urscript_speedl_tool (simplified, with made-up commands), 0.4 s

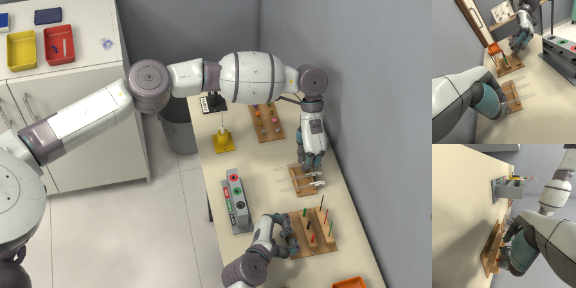R 163 1394 712, 82 52 24, -25 -6 97, 4, tips 24 41 133, 27 76 135, 9 54 93. L 209 1407 955, -11 99 -4, -30 0 95, 0, tips 21 -45 153, 24 -73 156, 9 -54 89. Base. Camera 2241, -3 81 59, 100 3 0

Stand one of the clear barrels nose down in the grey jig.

right: speedl(in_tool([0.000, 0.000, 0.000, 0.00, 0.00, 0.00]), a=5)
right: rq_move(247)
right: set_thumb([0.000, 0.000, 0.000])
right: set_index([0.000, 0.000, 0.000])
right: set_middle([0.000, 0.000, 0.000])
left: speedl(in_tool([0.043, 0.000, -0.160, 0.16, -0.53, 0.14]), a=5)
left: rq_move(255)
left: set_thumb([0.000, 0.000, 0.000])
left: set_index([0.000, 0.000, 0.000])
left: set_middle([0.000, 0.000, 0.000])
set_base([0.000, 0.000, 0.000])
